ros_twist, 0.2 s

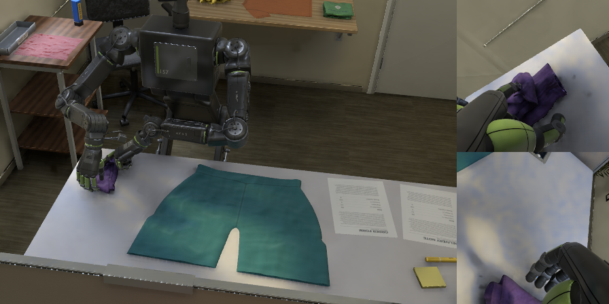R 484 -186 782, -23 2 -97, 97 -7 -23, 34, tips 14 23 125, 21 71 126, 4 72 125, -12 72 122, -28 74 109. L 351 -133 752, 2 -2 -100, -32 95 -3, 19, tips 59 -51 111, 26 -138 103, 6 -33 82, -8 -30 78, -19 -32 72. Base. Camera 1849 489 2027, -79 -12 -60, -19 98 4

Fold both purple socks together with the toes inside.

right_twist: {linear: {x: 0.001, y: 0.000, z: -0.041}, angular: {x: 0.00, y: 0.00, z: 0.00}}
right_gripper: {position: 0.034}
right_thumb: {thumb_x: 0.000, thumb_y: 0.000, thumb_z: 0.000}
right_index: {index_x: 0.000, index_y: 0.000, index_z: 0.000}
right_middle: {middle_x: 0.000, middle_y: 0.000, middle_z: 0.000}
right_ring: {ring_x: 0.000, ring_y: 0.000, ring_z: 0.000}
right_little: {little_x: 0.000, little_y: 0.000, little_z: 0.000}
left_twist: {linear: {x: 0.000, y: 0.000, z: 0.000}, angular: {x: 0.00, y: 0.00, z: 0.00}}
left_gripper: {position: 0.019}
left_thumb: {thumb_x: 0.000, thumb_y: 0.000, thumb_z: 0.000}
left_index: {index_x: 0.000, index_y: 0.000, index_z: 0.000}
left_middle: {middle_x: 0.000, middle_y: 0.000, middle_z: 0.000}
left_ring: {ring_x: 0.000, ring_y: 0.000, ring_z: 0.000}
left_little: {little_x: 0.000, little_y: 0.000, little_z: 0.000}
cmd_vel: {linear: {x: 0.000, y: 0.000}, angular: {z: 0.00}}
